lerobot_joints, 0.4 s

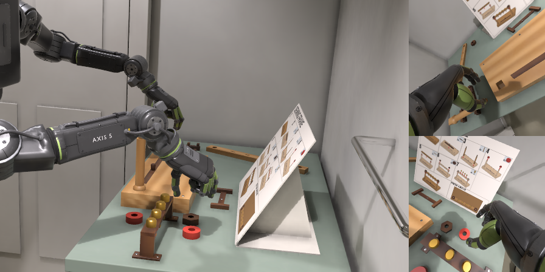R joints 46 21 -49 79 43 -57 37, 593 -44 117, -6 36 -93, 99 17 1, 40, tips 15 9 125, 15 84 125, 6 43 75, -10 40 66, -21 39 59. L joints -24 69 15 101 61 -47 6, 412 511 117, 1 7 -100, -100 1 -1, 44, tips 15 -17 125, 24 -77 125, 7 -77 125, -10 -40 66, -22 -39 60. Torso joints 461. Base. Camera 736 -1162 547, -11 96 -25, 99 13 7
{"right_j1.pos": 46.4, "right_j2.pos": 21.1, "right_j3.pos": -49.1, "right_j4.pos": 79.1, "right_j5.pos": 42.7, "right_j6.pos": -57.1, "right_j7.pos": 37.3, "right_grip.pos": 41, "right_thumb_x.pos": 15.3, "right_thumb_y.pos": 9.0, "right_thumb_z.pos": 124.8, "right_index_x.pos": 15.2, "right_index_y.pos": 84.3, "right_index_z.pos": 125.2, "right_middle_x.pos": 6.1, "right_middle_y.pos": 43.3, "right_middle_z.pos": 74.6, "right_ring_x.pos": -9.8, "right_ring_y.pos": 40.1, "right_ring_z.pos": 66.1, "right_little_x.pos": -21.2, "right_little_y.pos": 39.2, "right_little_z.pos": 59.4, "left_j1.pos": -24.2, "left_j2.pos": 69.2, "left_j3.pos": 15.0, "left_j4.pos": 100.7, "left_j5.pos": 61.3, "left_j6.pos": -46.5, "left_j7.pos": 6.4, "left_grip.pos": 46, "left_thumb_x.pos": 15.4, "left_thumb_y.pos": -17.1, "left_thumb_z.pos": 124.6, "left_index_x.pos": 24.2, "left_index_y.pos": -76.7, "left_index_z.pos": 125.3, "left_middle_x.pos": 6.8, "left_middle_y.pos": -76.5, "left_middle_z.pos": 124.8, "left_ring_x.pos": -9.9, "left_ring_y.pos": -39.9, "left_ring_z.pos": 65.8, "left_little_x.pos": -21.5, "left_little_y.pos": -39.3, "left_little_z.pos": 59.7, "t1.pos": 461.1, "forward.pos": 0.0, "left.pos": 0.0, "turn_left.pos": 0.0}

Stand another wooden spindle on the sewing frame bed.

{"right_j1.pos": 46.4, "right_j2.pos": 21.1, "right_j3.pos": -49.1, "right_j4.pos": 79.1, "right_j5.pos": 42.7, "right_j6.pos": -57.1, "right_j7.pos": 37.3, "right_grip.pos": 41, "right_thumb_x.pos": 15.4, "right_thumb_y.pos": 9.2, "right_thumb_z.pos": 125.0, "right_index_x.pos": 15.6, "right_index_y.pos": 83.8, "right_index_z.pos": 125.6, "right_middle_x.pos": 6.1, "right_middle_y.pos": 43.3, "right_middle_z.pos": 74.7, "right_ring_x.pos": -9.9, "right_ring_y.pos": 40.1, "right_ring_z.pos": 66.2, "right_little_x.pos": -20.6, "right_little_y.pos": 38.8, "right_little_z.pos": 59.5, "left_j1.pos": -23.7, "left_j2.pos": 69.8, "left_j3.pos": 12.3, "left_j4.pos": 94.1, "left_j5.pos": 45.4, "left_j6.pos": -42.6, "left_j7.pos": 4.6, "left_grip.pos": 46, "left_thumb_x.pos": 15.4, "left_thumb_y.pos": -17.2, "left_thumb_z.pos": 124.6, "left_index_x.pos": 24.2, "left_index_y.pos": -76.8, "left_index_z.pos": 125.2, "left_middle_x.pos": 6.7, "left_middle_y.pos": -76.6, "left_middle_z.pos": 124.8, "left_ring_x.pos": -10.0, "left_ring_y.pos": -40.5, "left_ring_z.pos": 65.2, "left_little_x.pos": -21.3, "left_little_y.pos": -39.3, "left_little_z.pos": 59.8, "t1.pos": 461.1, "forward.pos": 0.0, "left.pos": 0.0, "turn_left.pos": 0.0}
